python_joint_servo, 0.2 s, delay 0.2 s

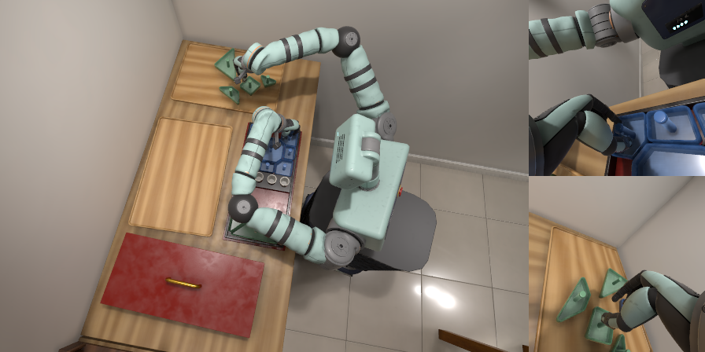R joints 145 63 -109 85 116 -96 112, 679 -230 127, 0 1 -100, 82 -57 -1, 13, tips 13 21 104, 13 57 106, 6 36 62. L joints 118 31 -68 90 149 -82 -23, 426 -122 44, -4 -2 -100, 63 78 -4, 14, tips 12 -21 105, 13 -57 105, 6 -38 57. Torso joints 74. Base. Camera 352 363 978, 10 -30 -95, -92 -40 3
right.servo_j([2.527, 1.104, -1.898, 1.481, 2.028, -1.682, 1.948])
right.gripper.move(0.013)
right.move_thumb(0.013, 0.021, 0.104)
right.move_index(0.013, 0.057, 0.106)
right.move_middle(0.006, 0.036, 0.062)
left.servo_j([2.054, 0.536, -1.195, 1.570, 2.607, -1.427, -0.401])
left.gripper.move(0.014)
left.move_thumb(0.012, -0.021, 0.105)
left.move_index(0.013, -0.057, 0.105)
left.move_middle(0.006, -0.038, 0.057)
torso.move(0.074)
base.move(0.000, 0.000, 0.000)

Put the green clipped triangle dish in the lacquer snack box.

right.move_middle(0.006, 0.037, 0.061)
left.servo_j([2.059, 0.536, -1.193, 1.570, 2.611, -1.429, -0.397])
left.move_thumb(0.013, -0.021, 0.105)
left.move_index(0.013, -0.058, 0.105)
left.move_middle(0.005, -0.037, 0.061)
